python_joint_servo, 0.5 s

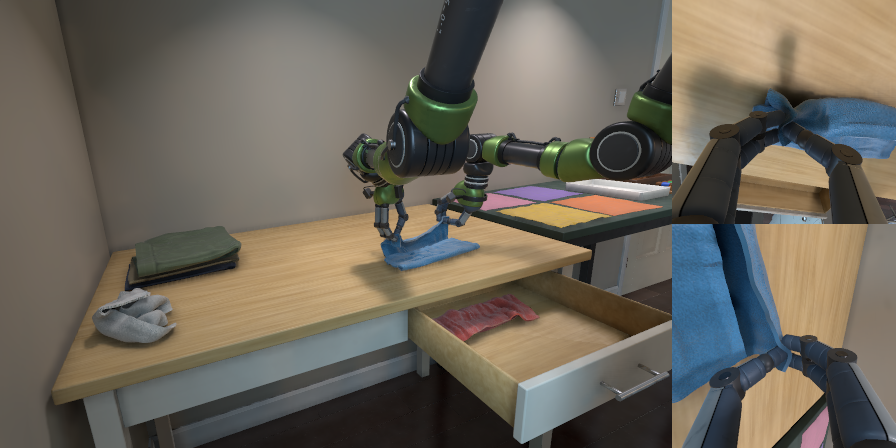R joints -5 16 79 0 -90 -10, 671 -158 895, 68 17 -71, 69 18 71, 0, tips 0 -4 142, 12 6 144, -12 7 144. L joints -10 28 62 42 -77 113, 624 39 889, -9 -8 -99, 28 -96 5, 0, tips 0 7 142, 12 -7 144, -12 -9 145. Torso joints 721. Base. Camera -201 533 1184, 90 -36 -26, -38 -92 -5
right.servo_j([-0.079, 0.281, 1.377, 0.008, -1.570, -0.172])
right.gripper.move(0.000)
right.move_thumb(0.000, -0.004, 0.142)
right.move_index(0.012, 0.006, 0.144)
right.move_middle(-0.012, 0.007, 0.144)
left.servo_j([-0.175, 0.482, 1.085, 0.730, -1.336, 1.973])
left.gripper.move(0.000)
left.move_thumb(0.000, 0.007, 0.142)
left.move_index(0.012, -0.007, 0.144)
left.move_middle(-0.012, -0.009, 0.145)
torso.move(0.721)
base.move(0.000, 0.000, 0.000)

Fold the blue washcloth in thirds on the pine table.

right.servo_j([-0.055, 0.133, 1.522, 0.019, -1.500, -0.162])
right.move_thumb(0.000, 0.013, 0.131)
right.move_index(0.012, -0.008, 0.137)
right.move_middle(-0.012, -0.008, 0.137)
left.servo_j([-0.214, 0.364, 1.243, 0.705, -1.297, 1.943])
left.move_thumb(0.000, -0.011, 0.132)
left.move_index(0.012, 0.007, 0.137)
left.move_middle(-0.012, 0.007, 0.137)
